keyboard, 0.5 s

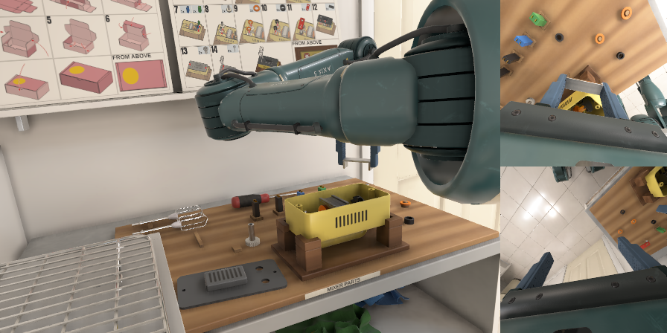R 485 -23 615, 0 100 0, -99 0 16, 110. L 208 180 687, 0 100 0, 81 0 -58, 56. Base. Camera 1213, -2 25 97, 100 9 0

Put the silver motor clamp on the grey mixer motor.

L> a67 f6 s94 e29 x10
